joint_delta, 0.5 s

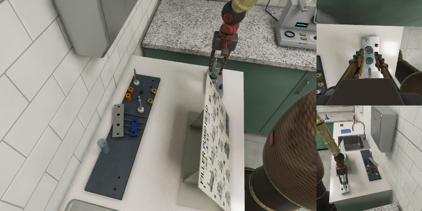R joints 31 20 37 98 -11 22 60, 468 -284 111, 1 -9 -100, -98 -18 0, 35. Torso joints 431. Base. Camera 480 479 779, 21 -56 -81, -94 -33 -1

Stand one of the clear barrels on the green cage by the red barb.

R500508503494498495502495
